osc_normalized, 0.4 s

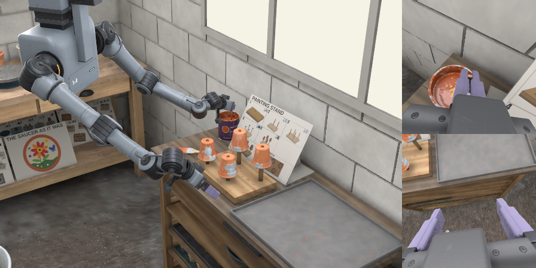R 735 -298 1177, 39 52 -76, 80 -59 0, 94. L 535 623 1040, 19 85 -50, 97 -22 -1, 6. Base. Camera 1303 -1848 2300, -31 82 -48, 94 35 -1

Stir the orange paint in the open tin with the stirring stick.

[0.000, 0.000, 0.000, 0.000, 0.000, 0.000, -1.00, -0.079, 0.245, 0.004, 0.000, 0.000, 0.000, 1.00, 0.000, 0.000, 0.000]
